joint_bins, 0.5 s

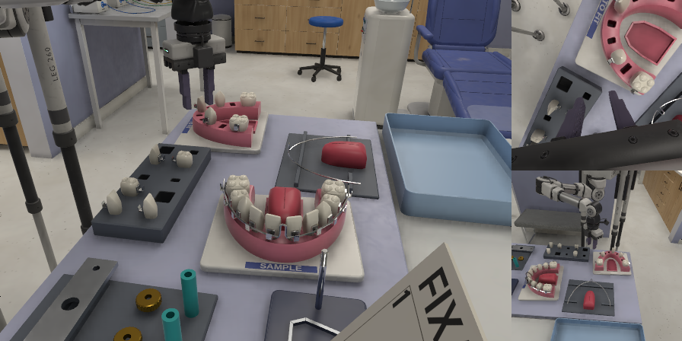R joints 40 102 -87 124 -78 86 -72, 608 152 125, 0 0 -100, 42 91 0, 38. Torso joints 627. Base. Camera 1114 -470 414, -44 75 -49, 86 51 1

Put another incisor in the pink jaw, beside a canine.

182 125 123 118 124 127 132 89 128 128 128 128
